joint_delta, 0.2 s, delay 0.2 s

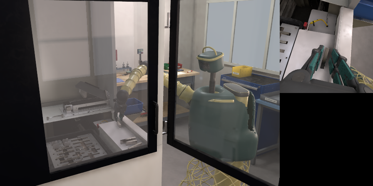R joints 125 27 62 105 100 95 141, 726 -121 219, 15 -44 -88, -96 -29 -1, 27. Torso joints 543. Base. Camera 750 1699 961, -10 -95 -29, -99 11 -1

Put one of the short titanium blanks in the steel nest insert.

R488503494506488491506500 B500500500
